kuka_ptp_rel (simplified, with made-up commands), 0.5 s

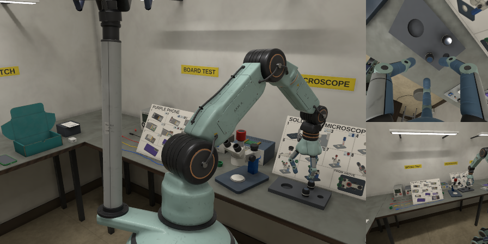R joints 37 41 84 7 49 58, 444 -345 126, 0 1 -100, -15 -99 -1, 55, tips 0 -35 146, 31 18 146, -31 17 147. Torso joints 270. Base. Camera -697 -218 686, 90 31 -31, 33 -95 -1

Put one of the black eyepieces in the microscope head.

PTP_REL {A1 0.69, A2 3.13, A3 -1.01, A4 0.18, A5 -2.19, A6 -0.52}
GRIP(55.6)
